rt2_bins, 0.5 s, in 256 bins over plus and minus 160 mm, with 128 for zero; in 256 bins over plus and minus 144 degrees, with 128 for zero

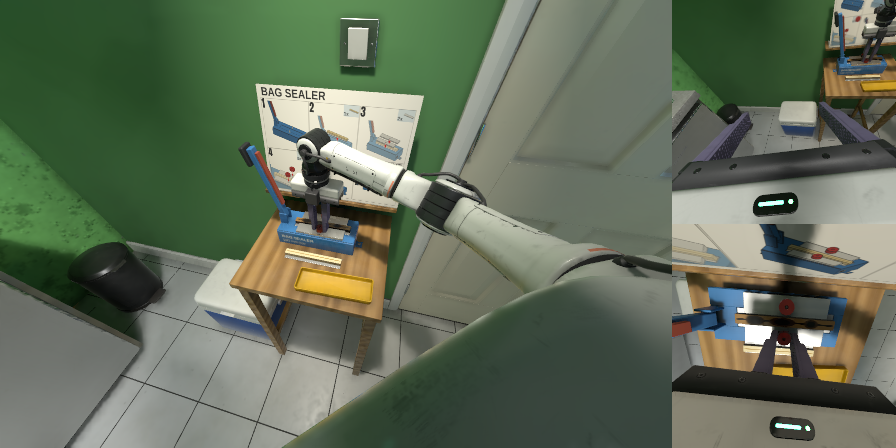R 582 -212 88, 0 0 -100, -71 -71 0, 24. L 383 427 340, 76 -37 -54, -46 -89 -4, 128. Base. Head -28 46. Camera 142 -37 582, 62 -32 -72, -46 -89 0

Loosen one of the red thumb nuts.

0 128 128 128 128 128 184 254 128 128 128 128 128 128 0 128 128 128 128 128
